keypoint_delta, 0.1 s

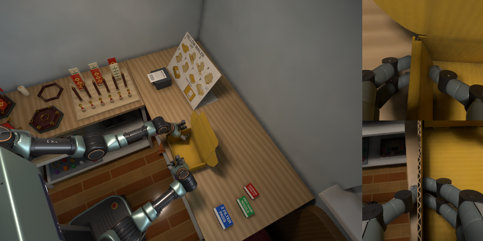R 8 1057 350, -23 74 63, 93 -1 36, 0, tips 0 -9 144, 12 6 146, -12 5 145. L 73 1049 521, 62 76 20, 34 -2 -94, 17, tips 0 16 144, 12 -18 146, -12 -18 146. Base. Camera 1082, 3 86 50, 100 -4 0

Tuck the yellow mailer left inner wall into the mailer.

R500509499497502497497503497t500519490i500486494m500486494 L506503489493505513490496521t500503500i500500499m500499500 B500500500
